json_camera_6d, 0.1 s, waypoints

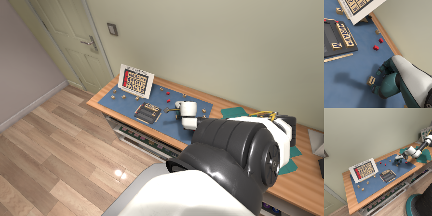R 101 41 815, 0 61 79, -9 -79 61, 16, tips 15 25 124, 15 69 125, 7 44 74, -10 40 66, -22 40 59. Base. Head -47 52. Camera 726, 0 -61 -79
{"arm": {"position": [0.101, 0.041, 0.815], "rotation": [-0.996, 0.075, -0.055, -0.092, -0.788, 0.608], "gripper": 0.016, "thumb": [0.015, 0.025, 0.124], "index": [0.015, 0.069, 0.125], "middle": [0.007, 0.044, 0.074], "ring": [-0.010, 0.040, 0.066], "little": [-0.022, 0.040, 0.059]}, "base": [0.000, 0.000, 0.000], "head": [-0.821, 0.909]}

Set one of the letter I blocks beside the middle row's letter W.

{"arm": {"position": [0.101, 0.044, 0.821], "rotation": [-0.996, 0.065, -0.053, -0.084, -0.790, 0.607], "gripper": 0.018, "thumb": [0.015, 0.023, 0.124], "index": [0.015, 0.071, 0.125], "middle": [0.007, 0.044, 0.074], "ring": [-0.010, 0.040, 0.066], "little": [-0.021, 0.040, 0.059]}, "base": [0.000, 0.000, 0.001], "head": [-0.815, 0.907]}
